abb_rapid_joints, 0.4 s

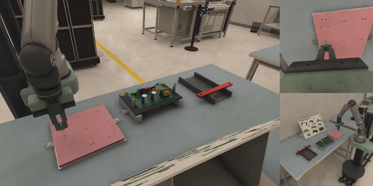R joints 59 25 -41 125 26 39 -27, 13 -401 71, 0 0 -100, 100 -1 0, 13. Torso joints 519. Base. Camera 31 -851 460, 43 70 -56, 86 -51 2
MoveAbsJ [58.6,24.6,-41.0,124.9,26.0,39.1,-27.4], vmax, fine, tool0;
g_MoveTo 13.1;
Set_torso [519.1];
Set_base [0.0,0.0,0.0];

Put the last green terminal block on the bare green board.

MoveAbsJ [56.4,23.6,-41.1,125.1,24.6,39.5,-26.3], vmax, fine, tool0;
g_MoveTo 8.1;
Set_base [0.2,0.0,0.0];
